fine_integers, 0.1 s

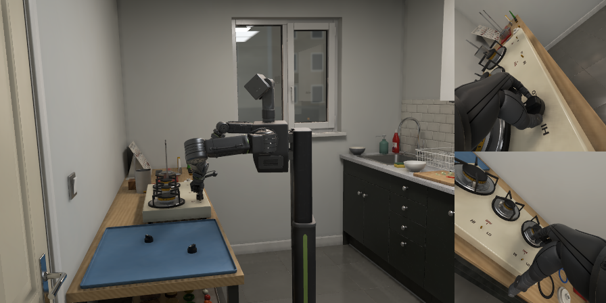R 422 -398 257, -1 0 -100, 97 25 -1, 81, tips 13 -11 103, 18 89 104, 3 90 105, -10 91 102, -23 86 87. L 421 -53 98, -2 2 -100, -41 91 2, 20, tips 12 -17 104, 12 -61 105, 5 -38 53, -9 -36 47, -18 -35 43. Base. Camera 61 1915 609, 10 -99 -14, -99 -10 -3
42248,-39829,25657,-19152,-24813,81,8060,1291,-1100,10310,1760,8923,10380,334,9033,10471,-1009,9063,10198,-2321,8638,8655,42108,-5275,9833,6483,-30618,-302,1983,1184,-1724,10424,1192,-6141,10476,538,-3793,5278,-884,-3587,4682,-1842,-3471,4268,0,0,0

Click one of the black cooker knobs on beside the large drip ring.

42259,-39848,25644,-19157,-24819,93,8060,1295,-1096,10314,1755,8927,10377,335,9036,10467,-1004,9060,10201,-2384,8878,8493,42064,-5253,9073,6480,-30622,-303,444,1266,-3117,10128,1369,-4858,10195,538,-3795,5270,-902,-3606,4654,-1809,-3470,4267,-1,-9,2
